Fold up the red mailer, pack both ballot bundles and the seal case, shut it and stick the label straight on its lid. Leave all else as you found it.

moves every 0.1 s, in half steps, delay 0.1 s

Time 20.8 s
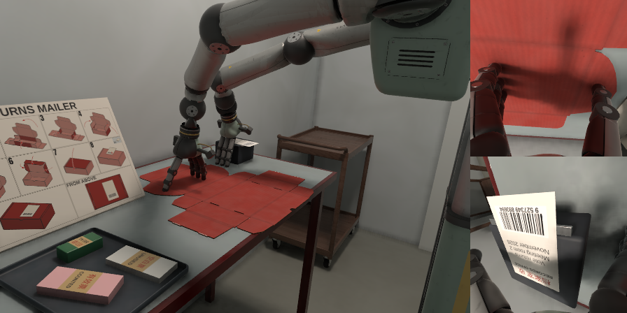C516 R507591590524590537451544425127t500397625i523603628m500603629r477602629e549493538 L466597514489599509444502417126t500576645i523425646m500426647r477426647e493488447

R489500474 Li500508503
R487500475
R492494482 Lt500498500
R495486489i500503497
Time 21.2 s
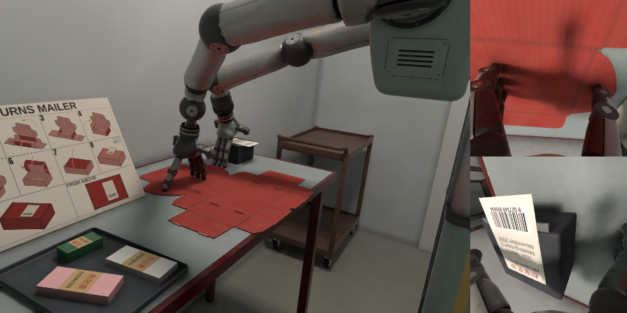C516 R504590585525589538451545425127t500397625i523599631m500601630r477601630e547494534 L466597514489599509444502417126t500576645i523425646m500426647r477426647e493488447

R499480492m500502498r500502498 Li500509503
R497476493i500503497m500502497r500502497
R493474490498500501500i500504497m500503496r500503496
R493474490496500502500m500501499r500501499 Lt500497502
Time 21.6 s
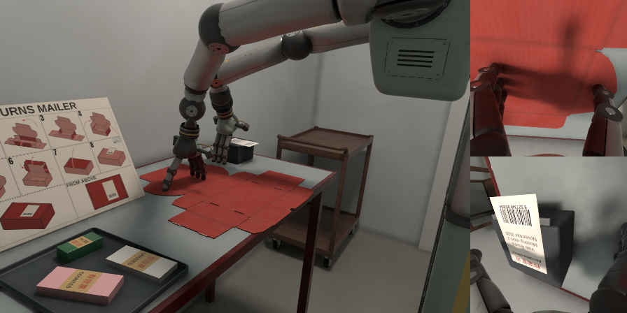C516 R503586584525589538451546426127t500397625i523599631m500600630r477600630e547489537 L466597514489599509444502417126t500577644i523425646m500426647r477426647e492488447

R493476488495500504500i500503498 Li500510503
R491480484492500506500 Lt500496502
R486482478490500507500 Li500510504
R482486473488500507500
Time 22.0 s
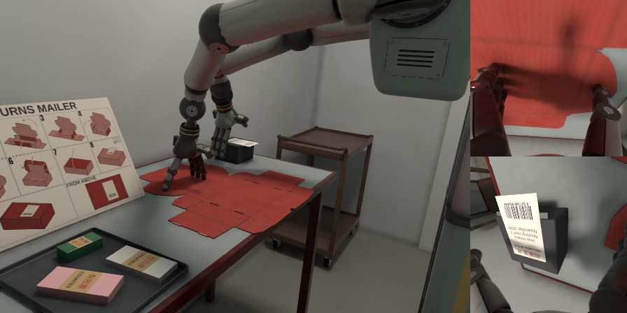C516 R501581581522591534450540423127t500397625i523602629m500601630r477601630e549482542 L466597514489599509444502417126t500577645i523425646m500426647r477426647e493488447

R479496466486502508500 Li500511504
R477508462486502508500 Lt500496502
R474516459488500507500
R475522463490500507500 Li500512504
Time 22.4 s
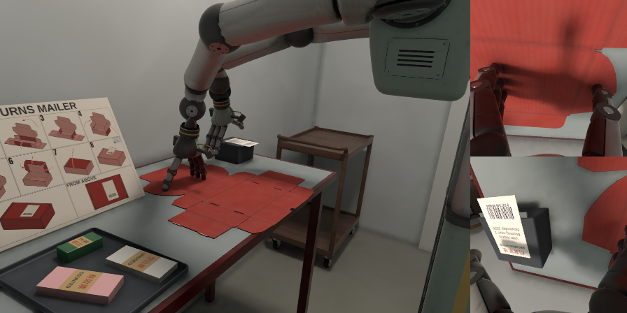C516 R496580573516595525447530420127t500397625i523602629m500601630r477601630e549480544 L466597514489599509444502417126t500576645i523425646m500426647r477426647e493488447

R480526469492500506500 Lt500495502
R485522476492500506500
R484498474492500506500
R486474471492500508500
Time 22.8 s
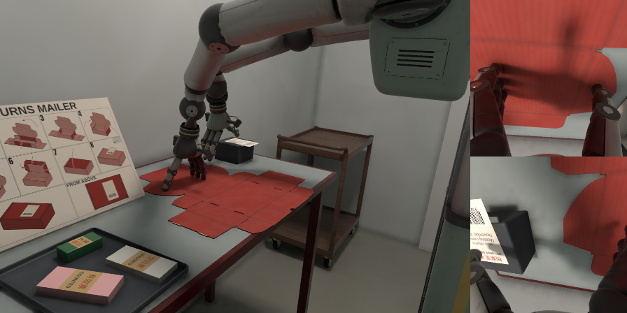C516 R492584567512598518446522419127t500397625i523602629m500601630r477601630e548483542 L466597514489599509444502417126t500576645i523425646m500426647r477426647e493488447

R487470464487498516500 Li500513505
R490480461482498523500
R493488468483500521500 Lt500495502
R494492476487500514500 Lt500495502i500514505
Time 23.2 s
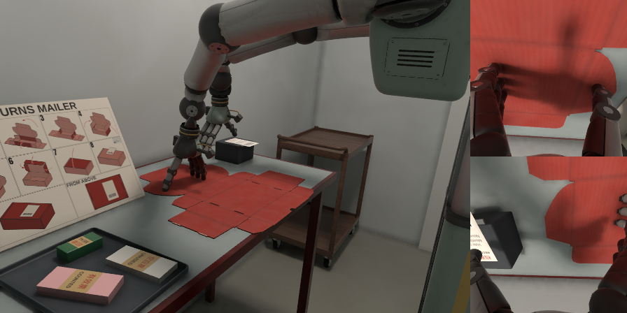C516 R489578559500600509445507417127t500397625i523602629m500601630r477601630e555477553 L466597514489599509444502417126t500576645i523425646m500426647r477426647e493488447

R496498485491500510500
Lt500494502
Li500514504
hold
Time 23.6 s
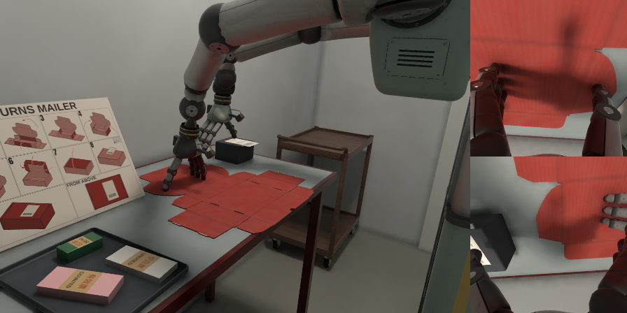C516 R489577557494600504445500417127t500397625i523602629m500601630r477601630e560476559 L466597514489599509444502417126t500576644i523425646m500426647r477426647e493488447

Li500515504
hold
R500502500 Lt500493503i500515505
R498502501
Li500516505
hold
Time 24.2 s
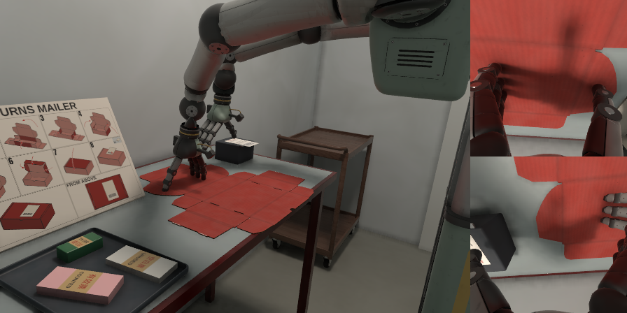C516 R489577557494600504445500417127t500397625i523602629m500601630r477601630e560476559 L466597514489599509444502417126t500577644i523425646m500426647r477426647e493488447

Lt500492503
hold
R507500510505500496500
R518498531510500489500 Lt500492504i500517506
R527494554517500484500
R537492571524500479500
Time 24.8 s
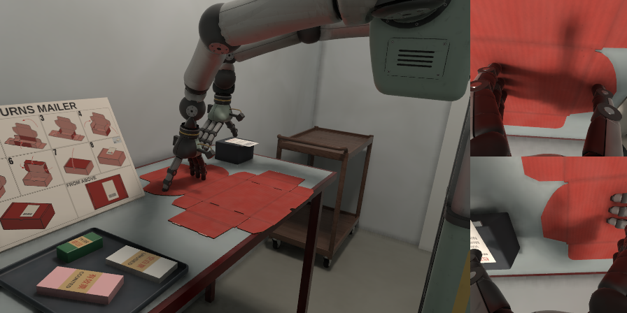C516 R490577560497600507445505417127t500397625i523602629m500601630r477601630e559476558 L466597514489599509444502417126t500576645i523425646m500426647r477426647e493488447

R544490581527502476500 Lt500492503i500518505
R545490585528502475500e472498466
R543502580527500477500 Lt500492503
R540524572525500478500
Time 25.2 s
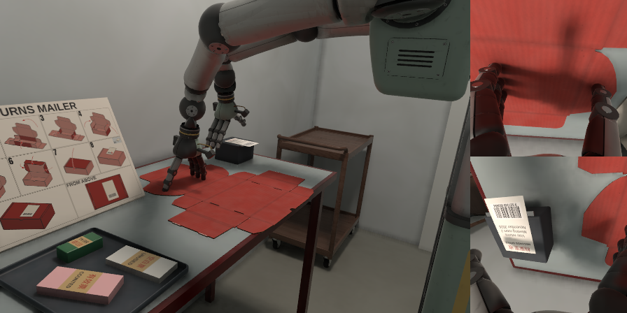C516 R500575578514596525447529420127t500397625i523602629m500601630r477601630e555475553 L466597514489599509444502417126t500576645i523425646m500426647r477426647e492488447

R530550550519500483500
R511566521509500492500
R502564504 Lt500491503i500518506
R498550496
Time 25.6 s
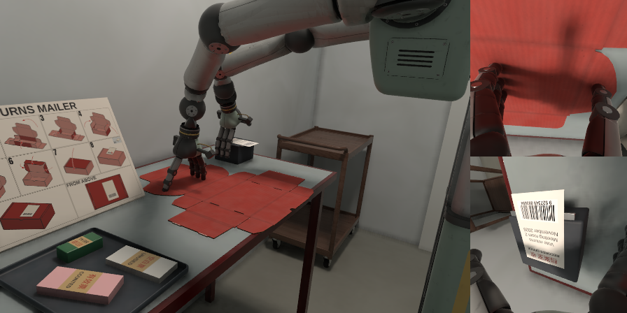C516 R506584589525589537451545425127t500397625i523602629m500601630r477601630e550486543 L466597514489599509444502417126t500576645i523425646m500426647r477426647e492488447

R494532492
R489514485
R487504480
R489502479502500499500m500502499 Li500519505
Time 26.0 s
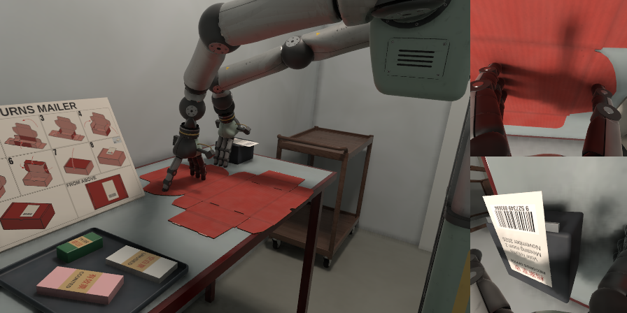C516 R505591587525589537451545425127t500397625i523602629m500601630r477601630e547496533 L465597514489599509444502417126t500576645i523425647m500426647r477426647e492488447

R490502482r500502499
Ri500502498m500503498r500503498 L502520495
Ri500504497 L502520495500502500500
Rm500505495r500505495
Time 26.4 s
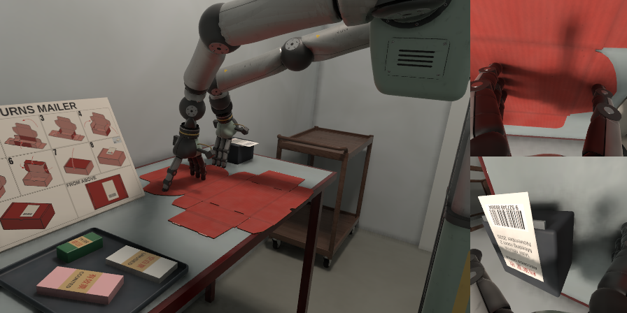C516 R503590585525589538451546425127t500397625i523599631m500599631r477599631e546497529 L466597514489599510444502417126t500576645i523426646m500426647r477426647e492488447

Ri500505496m500505495r500505495 Li500519505
R496502491i500505495m500506494r500506494e500492504 Lt500490503
R494496487i500506494 Lt500490504
R494492487m500507494r500507494 Lt500489504
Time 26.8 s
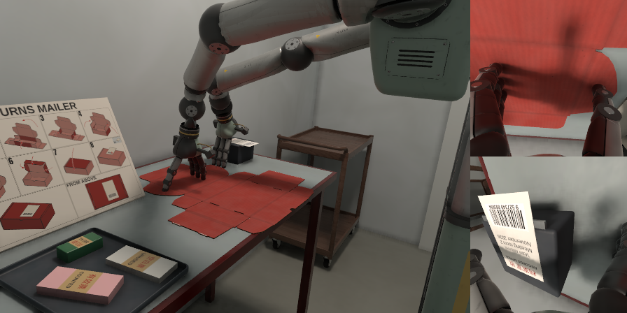C516 R503590585525589538451546425127t500397625i523599631m500600631r477600630e546497530 L466597514490599509444502417126t500577644i523426646m500426647r477426647e492488447

R494490487i500507494m500508494
R494486487i500508494m500508493r500508494
R492482486i500507494r500507494
R491480484i500507493m500507492r500507493 Lt500488505i500518506
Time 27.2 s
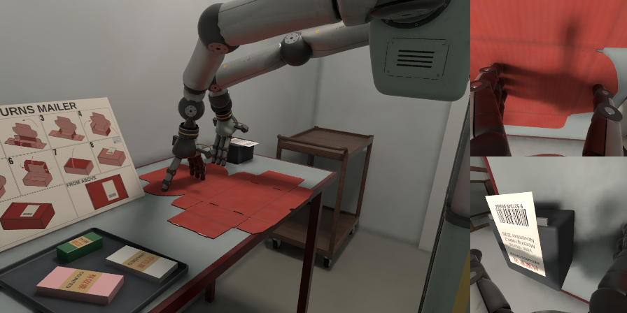C516 R503588585526588539451547426127t500397625i523601630m500601630r477601630e546493532 L465597514490599510444502417126t500577644i523427647m500426647r477426647e492488446

R490480482494500502500m500507493
R490484482i500505494m500507493r500505494 Lt500487505i500517505
R492494486
Ri500506493r500506493 Li500516505
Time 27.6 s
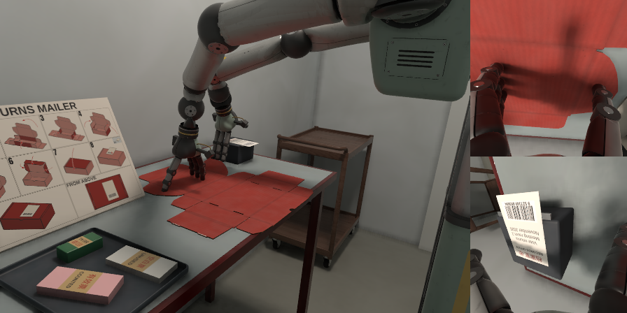C516 R502583583526589539451546426127t500397625i523600631m500601629r477601631e546488536 L465597514490599510444503417126t500577645i523427647m500426647r477426647e492488446

R494504492496498502500i500506492m500509492r500506492 Lt500487505
Ri500511486m500509491r500507491
Ri500507490r500507490
Ri500508488m500509491r500507489 Lt500487504
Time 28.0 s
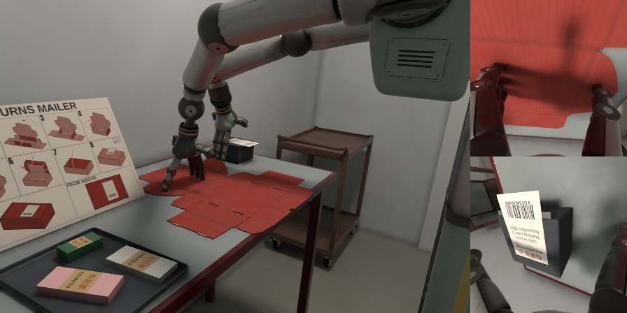C516 R502583583525589538451546426127t500397625i523600631m500601630r477601631e546487537 L465597514490599510444502417126t500576645i523427647m500426647r477426647e492488446

Ri500508487r500508488 Li500516504
R492498486494500502500i500509486m500510491r500508487
R487490480492500506500i500510485m500510491r500510485
R480486469490498507500i500509485m500509491r500509485
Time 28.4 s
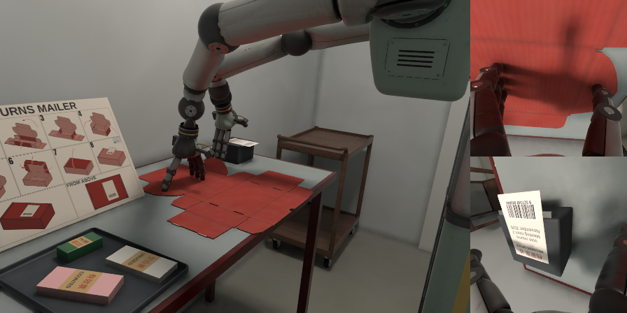C516 R502582583524590537451544425127t500397625i523602630m500602629r477603629e547486537 L465597514490599509444502417126t500576645i523427647m500426647r477426647e492488446

R474488461488498507500i500509485r500509485 Lt500487505i500515505
R474498455486500508500i500508485m500509489r500505490 Lt500487505
R474508455488502507500i500503492r500501496
R473514457488502507500i500501494m500505494r500499497
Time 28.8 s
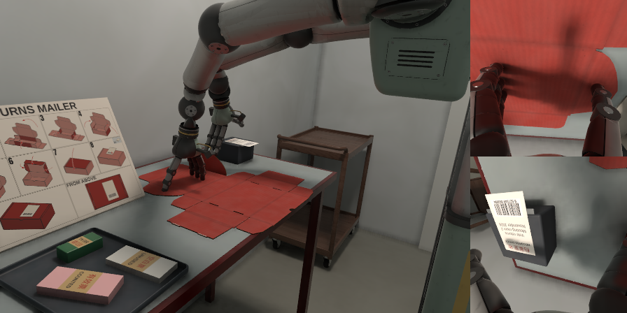C516 R497579576518594528449534421127t500397625i523610622m500608624r477609623e548480542 L465597514489599509444502417126t500575645i523427647m500426647r477426647e492488446

R474520459489500509500i500500494m500502497r500498497
R480524467492500506500i500502493m500501498r500501495 Li500515504
R484526474493500505500i500503491m500501497r500498500 Lt500489504
R484510474493500505500i500500497m500501497r500498500
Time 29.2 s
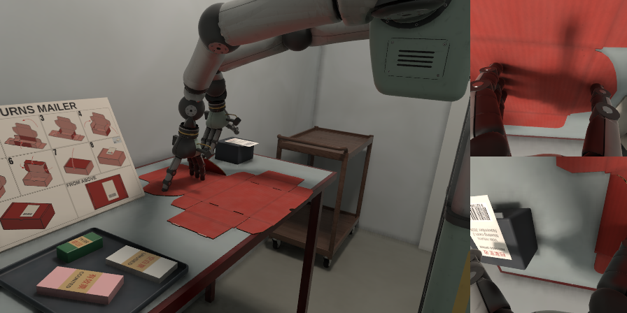C516 R492583567514597521447525419127t500397625i523609623m500607625r477606626e547483540 L465597514489599509444502417126t500575645i523426647m500426647r477426647e492488447

R486484473493500505500i500496502m500501496r500499498
R487472469490500511500i500494505m500502495r500499499
R491476463485498520500i500496503m500501498r500502496
R491484465482498523500m500500499r500502497 Lt500489503
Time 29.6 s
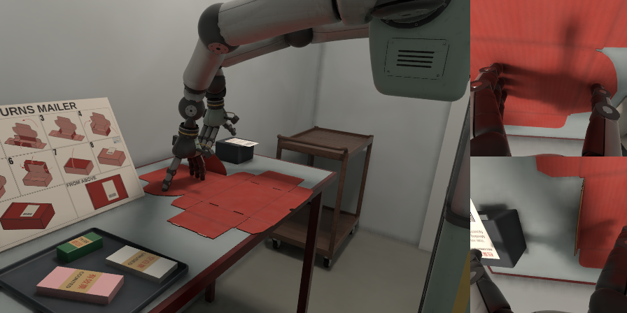C516 R489580561507599514446515417127t500397625i523602630m500605627r477600632e549480544 L465597514489599509444502417126t500575645i523426647m500426647r477426647e492488447

R493488473485500520500e541482554 Li500514505
R497494482488500512500 Lt500490503
R499500492i500503496r500503496
R499502498498500501500
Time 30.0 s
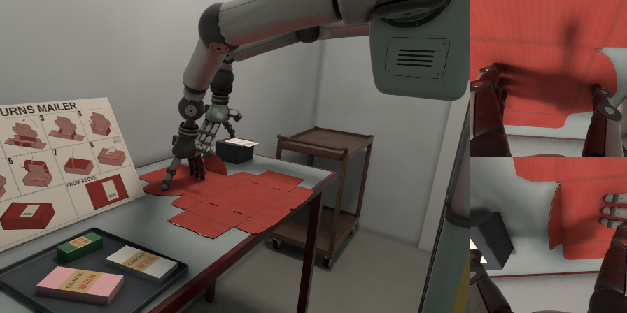C516 R487577555495600504445500416127t500397625i523599633m500601630r477599633e558475556 L465597514489599509444502417126t500575645i523426647m500426647r477426647e492488447

hold
Ri500503496r500503496
Rt500511510i500500501m500499501r500500501
Rt500513512i500493506m500491508r500493506 Lt500491504
Rt500518513m500493506
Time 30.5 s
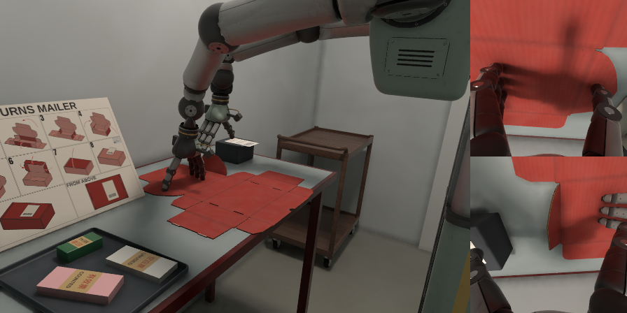C516 R487577555494600504445500416127t500401629i523597634m500600632r477597634e558475557 L465597514490599509444502417126t500575645i523426647m500426647r477426647e492488447

Rt500516511i500487509m500488509r500487509 Li500513504
Rt500520511i500487508m500487508r500487508
Rt500520510i500487508m500487508r500487508
Rt500515507i500486507m500487507r500486507
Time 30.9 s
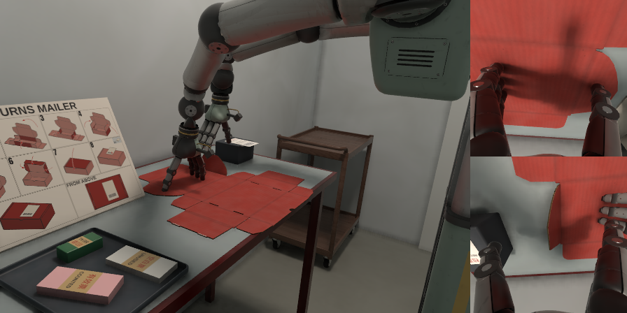C516 R487577555494600504445500416127t500421643i523583644m500585643r477583644e558475557 L465597514490599509444502417126t500575645i523427647m500426647r477426647e492488447

Ri500486506m500486506r500486506 Lt500491503
Rt500505502i500490504r500490504 Li500512503
Ri500493502m500491503r500493502
Rt500503501i500494502m500491503r500494502 Li500511503
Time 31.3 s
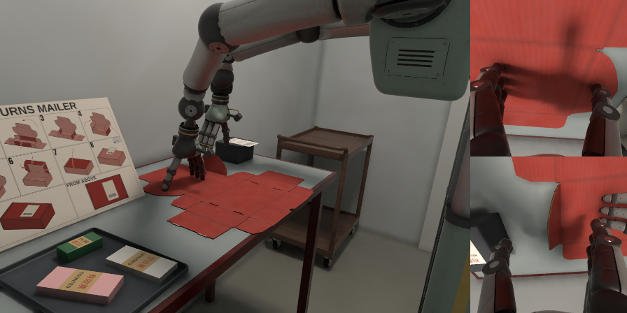C516 R487577555494600504445500416119t500433648i523569650m500570650r477569650e558475557 L465597514490599509444502417126t500575645i523427647m500426647r477426647e492488447

Rt500504501i500494502m500491503r500494502
Ri500494501r500494501 Li500511504
R500504500499500503500t500504501i500496501 L505508496
R500506500496500506500t500504500i500497500m500498500r500497500 L505484496t500492503
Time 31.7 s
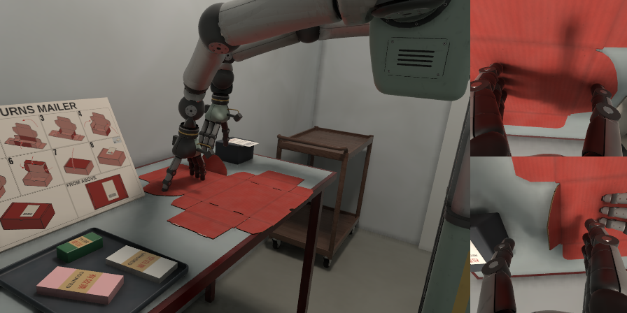C516 R487577555494600504445500416107t500437650i523561652m500561653r477561652e558475557 L465597514489599509444502417126t500575645i523427647m500426647r477426647e493488447

R500506500492500508500t500504500i500496500r500495500 L517462488503500503500
R501506497489500509500t500504500m500499499r500495500 L538444477508500509500t500499500i500501500e453472435
R502508495488500512500t500506500i500496500m500497500r500494500 L560450461511500515500t500505498i500492497
R502508495488502512500t500506500i500495500m500496500r500494500 L575474452512500517500t500507497i500490497
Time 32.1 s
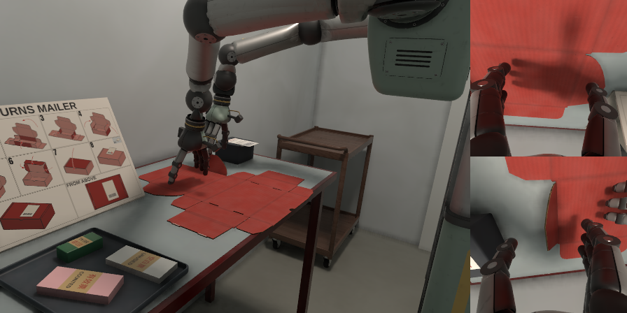C516 R487579555488599497446491417100t500441650i523556652m500558652r477555652e562476561 L471589511485598513444502417125t500569647i523435650m500426647r477426647e486483439

R502510499488502512500t500507500i500495500m500495500r500494500 L583492449514500518500
R500512500488500512500t500507500i500495500m500495500r500494500 L586500448514500518500
R501512497488500512500t500507500i500495500m500495500r500494500 L588500447515500520500e492510471
R501510497488500514500t500507500i500495500m500495500r500495500 L586500448515500520500e499514487
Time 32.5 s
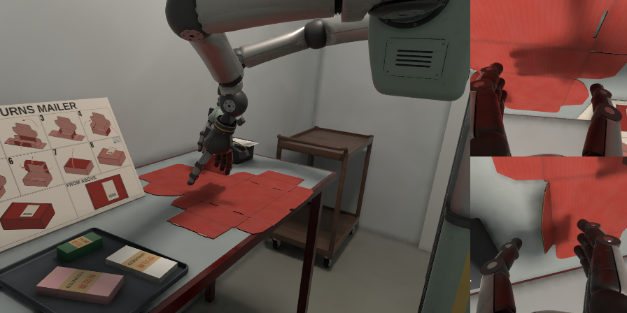C516 R486580554480597488446479418086t500449650i523550652m500552652r477548652e568479566 L488586500472593523444503417126t500575645i523427647m500426647r477426647e480483425

R501514497488500514500t500507499i500495499m500495500r500496499 L586502446514500518500t500501500e504520500
R501518497488500512500t500507498i500496499m500495499r500496499 L584502447512500519500
R499524498490500511500t500507498i500496499m500496499r500496499 L581506450512500519500e524536542
R502534499491500508500t500508498i500495499m500496499r500496499 L577516452512500519500e539552560
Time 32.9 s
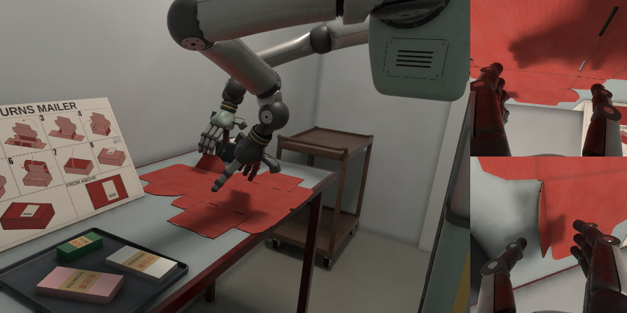C516 R486583554471594480449467421071t500457649i523544652m500546652r477542651e574483569 L506585488459585533443504418126t500576645i523427647m500426647r477426647e481487424

R502538499t500509497i500495499m500495499r500496499 L562526462512500517500e547564558
R502534499499500503500t500509497i500495499m500495499r500496499 L541546478e537554534
R499522498i500495499m500495499r500496499 L516556491502500504500e521528513
R501512497t500503499i500496499m500495499r500496499 L503546497
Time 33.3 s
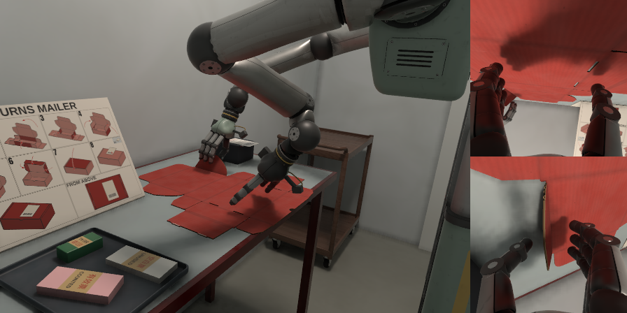C516 R486590554468592477450463422056t500467646i523538650m500540651r477537650e575488569 L517592482452579539442505418126t500576645i523426647m500426647r477426647e489498434

Ri500496498m500495498r500496498 L501530497
R502502499i500496498m500496498r500497498 Li500501500
Ri500496498m500496498r500497498
Ri500496498m500495498r500497498 L502514499i500503501
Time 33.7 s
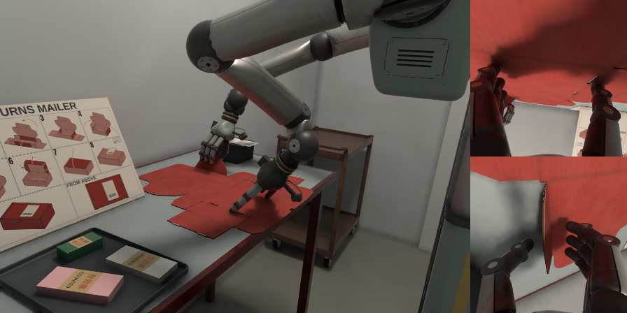C516 R485591553468592477450463422049t500468645i523533648m500534649r477532648e575489568 L516596482453578540443508418126t500576645i523424646m500426647r477426647e488497435

hold
hold
Li500503501
R503498501
Li500504502
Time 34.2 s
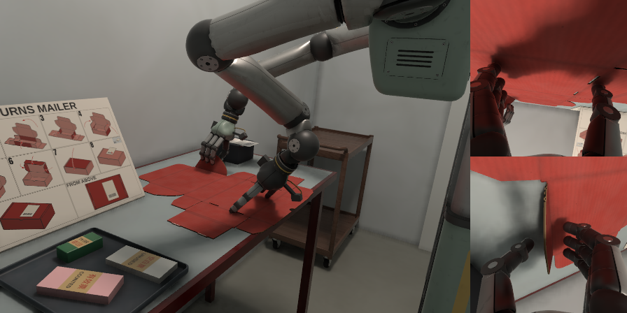C516 R486591554468592477450463422044t500468645i523529647m500530647r477530646e575489568 L517596482453578540443508418126t500577645i523425646m500426647r477426647e488497435

Lt500498501
hold
Li500504502
Rt500502500i500499500m500498500r500499500
Rt500505500i500496500m500495500r500496500
Rt500506500i500495500m500494500 Lt500498501i500505502
Rt500506500i500495500m500494500r500496500
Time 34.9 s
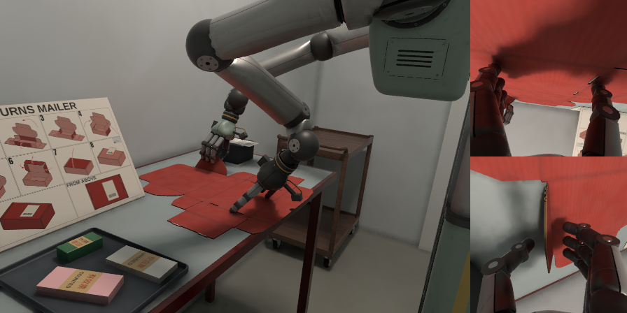C516 R486591554468592477450463422041t500470645i523528647m500528647r477528646e576489569 L517596482453578541443508418126t500576645i523425646m500426647r477426647e488497435

Rt500506500i500495500m500494500r500496500 Lt500497501
Rt500506500i500495500m500494500r500496500
Rt500506500i500495500m500494500r500496500
Rt500506500i500495500m500494500r500496500
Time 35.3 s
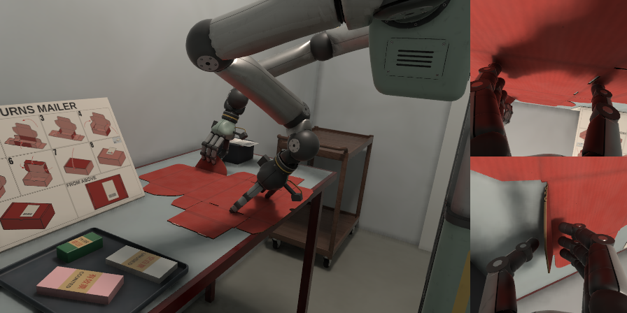C516 R486591554468592477450463422027t500477645i523522647m500521647r477523646e576489569 L517596482453578540443508418126t500576645i523425646m500426647r477426647e488497435

Rt500506500i500495500m500494500r500496500 Li500506502
Rt500506500i500495500m500494500r500496500
Rt500506500i500495500m500494500r500496500
Rt500506500i500495500m500494500r500496500
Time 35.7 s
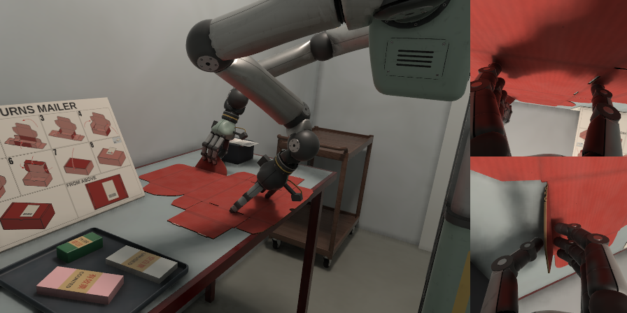C516 R486591554468592477450463422013t500484645i523516647m500514647r477519646e576489569 L517596482453578540443508418126t500576645i523425646m500426647r477426647e488497435

Rt500506499i500495500m500494499r500496500 Li500506503
Rt500506499i500495500m500494499r500496500
Rt500505500i500495500m500495500r500496500 Li500507503
Rt500499500i500495500m500499500r500496500
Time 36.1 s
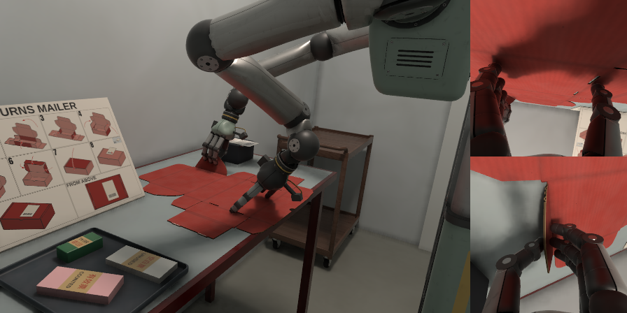C516 R486591554468592477450463422001t500489645i523511647m500508647r477514646e576489569 L517596482453578540443508418126t500576645i523425647m500426647r477426647e488497435

Rt500499500i500495500r500496501
Ri500500499m500500499r500496500
Rr500495500
Rt500502499i500498499m500499499
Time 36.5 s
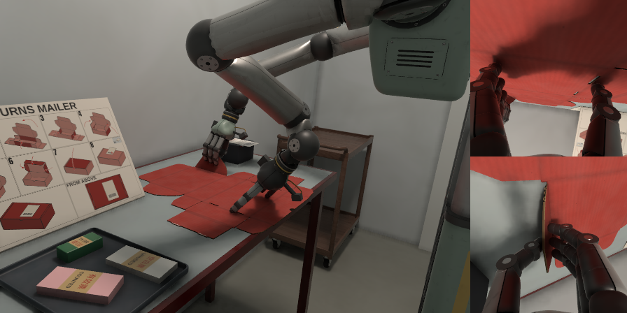C516 R486591554468592477450463422002t500488646i523508647m500508647r477510647e576489569 L517596482453578541443508418126t500576645i523425647m500426647r477426647e488497435

Rt500506498i500495499m500496499r500498499
Rt500511495i500493498m500494498r500497498 Li500507502
Rt500514493i500492497m500493497r500495497
R506490498502498506500t500513494m500493497
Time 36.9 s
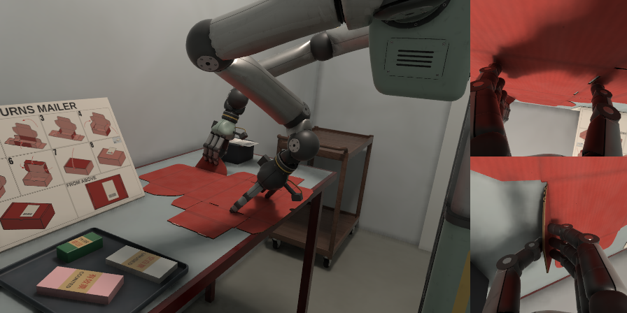C516 R486591554468592477450463422000t500489645i523507647m500507647r477507646e576489569 L517596482453578541443508418126t500576645i523426647m500426647r477426647e488497435

R511474495503496512500i500492497
R521460493504492520500 Li500508503
R528452490506488528500
R534450488504486531500
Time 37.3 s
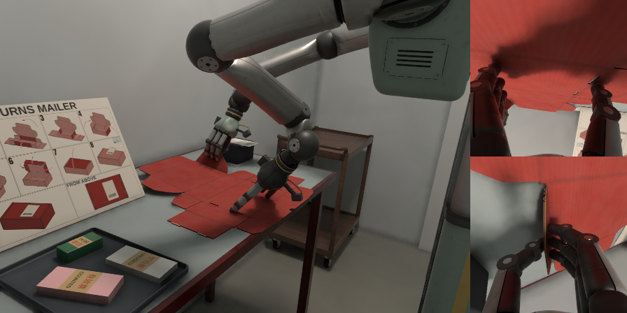C516 R488585553461589478456460420000t500490645i523507647m500507646r477506645e583487574 L517596482453578540443508418126t500575645i523425646m500426647r477426647e488497435

R534454488503484532500e584486534
R536460487503480532500
R538464486502478530500i500491496r500497500 Li500509503
R539468485503478527500 Lt500499500i500510504
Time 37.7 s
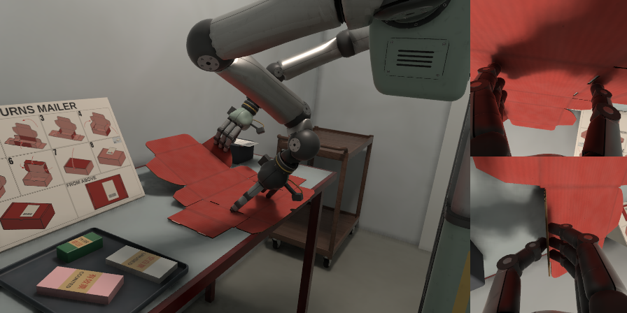C516 R494575550444579475475455414000t500490645i523507647m500506646r477506645e602484581 L517596482453579541442507419126t500575645i523425646m500426647r477426647e488497435

R540472483505476526500
R540476483507474525500
R542480482508474525500 Li500511504
R542482482510474524500i500489495m500493497r500498499
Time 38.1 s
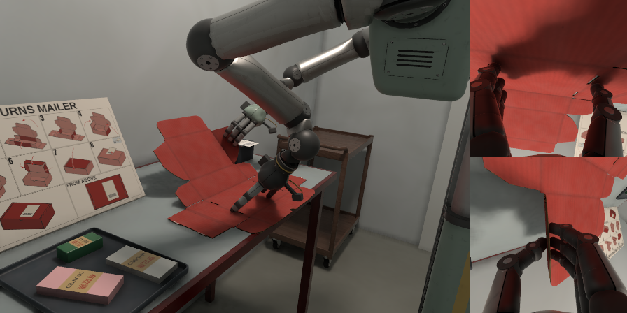C516 R502568547433567468499456410000t500491645i523507647m500506646r477506646e617484584 L517596482453579541442507419126t500575645i523424646m500426647r477426647e488497435

R542486482512474523500 Li500512504
R541490480516474522500 L497516497t500500501
R543492477518474521500
R544494477519476520500 Li500512504
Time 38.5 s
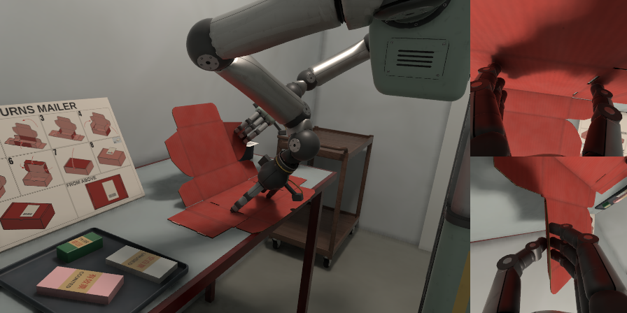C516 R510564543429558461523467408000t500491645i523507647m500506646r477506646e627483584 L517596482454579541442508419126t500575645i523425646m500426647r477426647e488497435

R546498476523480518500
R547502473527482517500e533492497
R546506471529484516500e533492497
R548510471531488517500e534498494 Lt500500499i500512504
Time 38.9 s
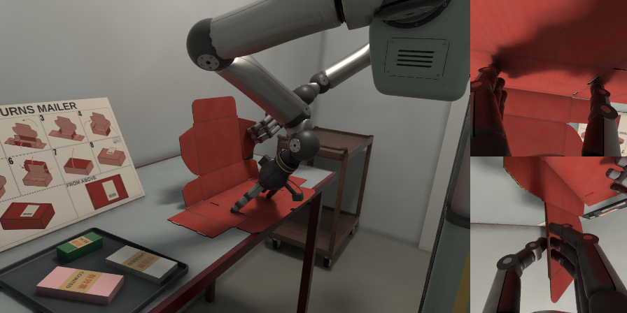C516 R519562538426554460539486409000t500491645i523508648m500506646r477506646e635482583 L517596482454579541442508419126t500575646i523425646m500426647r477426647e488496435

R549516468531494517500t500511495i500488494
R549520468531498517500 Li500513505
R549524468531500517500
R548528469531502517500
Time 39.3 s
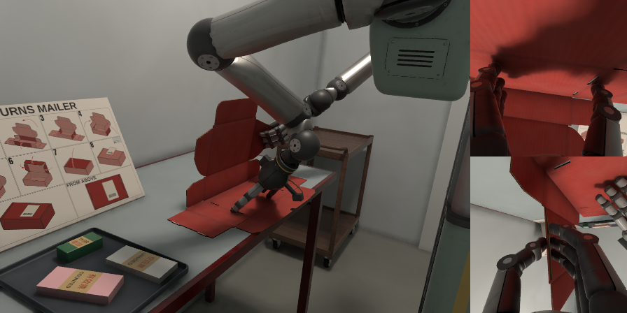C516 R529563532420551468544513411000t500491645i523507647m500506646r477506646e643482582 L517596482453579541442508419126t500576645i523425646m500426647r477426647e488496435

R547532467531504517500
R544538470530504520500
R542540471529504522500 Li500514504
R539544474527502523500
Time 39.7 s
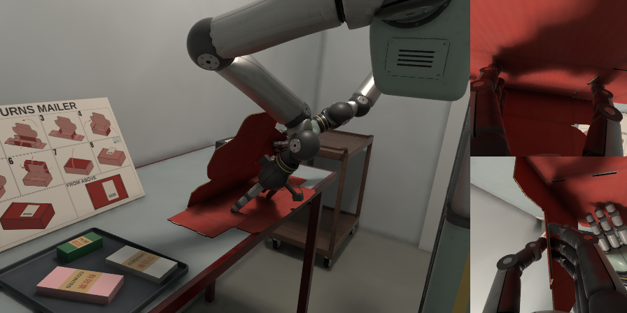C516 R538568526413545481537538415000t500491644i523507647m500506646r477506646e645489579 L517596482454579541442508419126t500576644i523425647m500426647r477426647e488496435

R534544479524502525500
R528538484519502524500
R520530487514500518500 Lt500500501
R514520492508500509500
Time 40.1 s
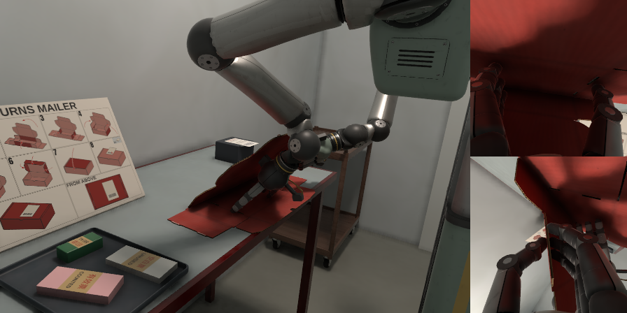C516 R545575522405530489527557422000t500491645i523506647m500506646r477507646e642503575 L517596482453579541442508419126t500576644i523425646m500426647r477426647e488496435

hold
R495498504497502493500
R487486510491502484500t500510496i500488494
R477474517486500478500 Lt500499500i500514505
